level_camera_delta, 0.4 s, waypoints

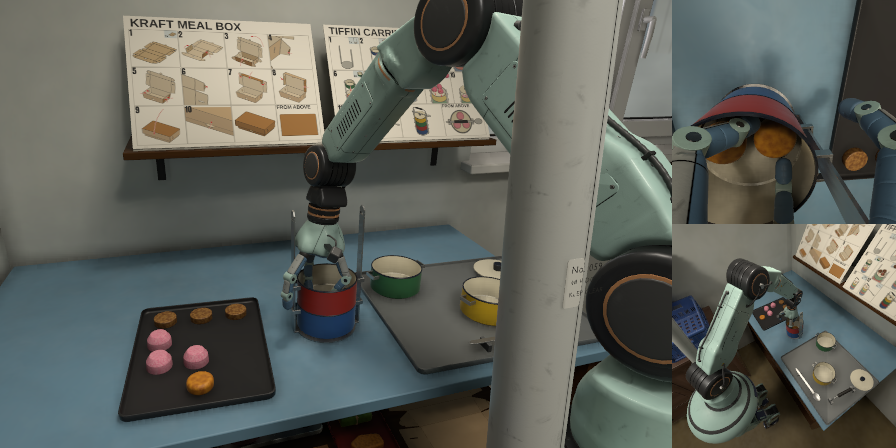R -30 455 782, -10 99 -10, -97 -7 22, 73, tips 0 -34 147, 57 32 147, -29 16 147. Base. Camera 545, 1 37 93, 100 -3 0

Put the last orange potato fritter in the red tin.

R500450500500500500489t500501500i485492500m500500500 B500500500
